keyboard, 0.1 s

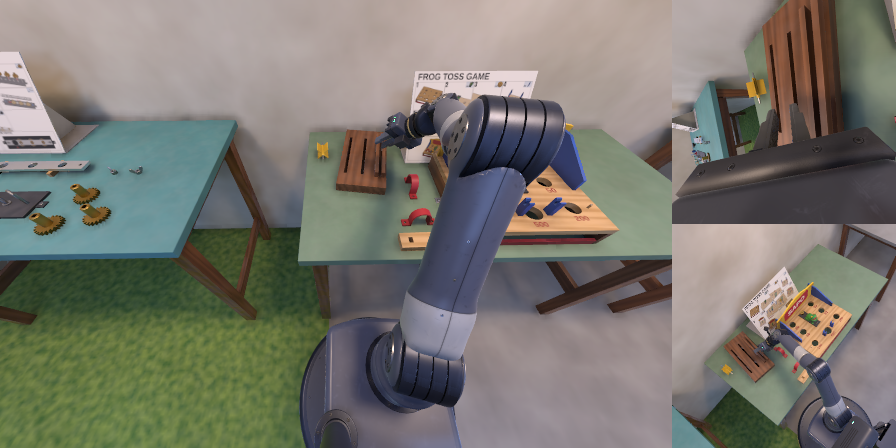R 152 432 664, -54 69 49, 80 59 5, 19. Base. Head 0 53. Camera 561, 0 80 60, 100 0 0

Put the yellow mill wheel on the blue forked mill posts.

> a24 f7 w13 j2
